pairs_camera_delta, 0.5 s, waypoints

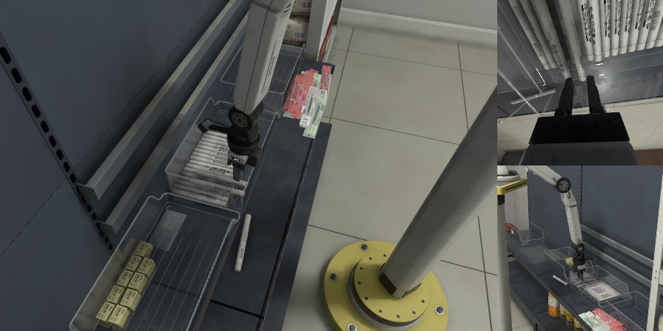R -21 14 858, -9 63 77, 39 -69 61, 20. Camera 719, 1 -66 -75

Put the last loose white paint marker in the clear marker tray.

position x=+6 y=-6 z=-64 rotation rx=-1.8 ry=+11.2 rz=+18.1 grip=+4
